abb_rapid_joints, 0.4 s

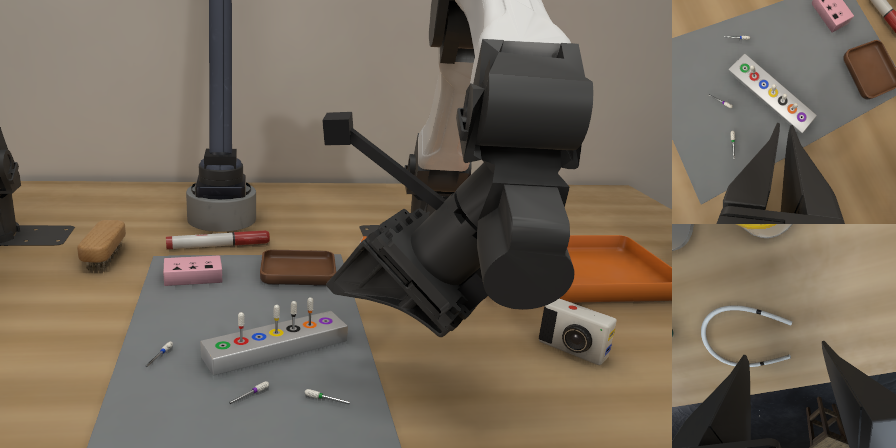R joints 1 25 72 83 91 3, 399 -297 127, 0 -2 -100, 4 100 -3, 75. L joints 9 39 75 85 58 57, 383 124 87, -35 -48 -80, -80 60 0, 10. Camera 908 45 344, -93 13 -36, 12 99 5
T_ROB_R: MoveAbsJ [0.7,25.4,72.1,82.8,91.4,3.2], vmax, fine, tool0;
T_ROB_R: g_MoveTo 75.0;
T_ROB_L: MoveAbsJ [9.3,38.7,75.0,85.1,58.1,57.1], vmax, fine, tool0;
T_ROB_L: g_MoveTo 10.3;

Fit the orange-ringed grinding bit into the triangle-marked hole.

T_ROB_L: MoveAbsJ [9.7,38.7,76.3,84.2,58.0,57.1], vmax, fine, tool0;
